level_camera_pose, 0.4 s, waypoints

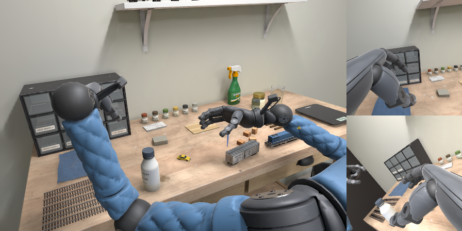R 110 329 682, -81 25 -52, -57 -15 81, 78, tips 17 0 124, 28 94 125, 6 94 125, -17 94 121. L -182 229 610, 26 74 61, 55 41 -73, 35, tips 17 -11 124, 27 -81 125, 6 -44 75, -13 -40 66. Camera 498, -2 39 92, 100 5 0
R527582421419525448443485581078t500500500i500500500m500500500r500500500 L454557402526574561555541427035t500500500i500500500m500500500r500500500

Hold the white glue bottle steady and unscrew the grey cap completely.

R512589418418529450446491583078 L460563404538587532518527406034t499500500
